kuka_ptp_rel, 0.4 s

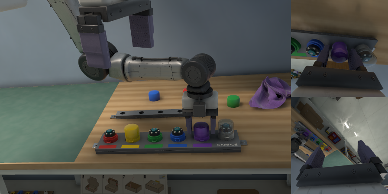R joints 79 11 -82 101 80 -97 89, 446 49 383, 0 0 -100, 0 -100 0, 94. L joints 0 18 6 92 18 -94 108, 394 392 51, 0 0 -100, 92 40 0, 54. Torso joints 550. Base. Camera 752 -289 500, -57 71 -41, 80 58 -11

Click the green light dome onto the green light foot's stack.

R: PTP_REL {A1 0.00, A2 -0.06, A3 0.00, A4 -0.05, A5 -0.01, A6 0.02, A7 0.00}
L: PTP_REL {A1 0.29, A2 2.15, A3 3.00, A4 4.50, A5 2.17, A6 -5.71, A7 -0.12}
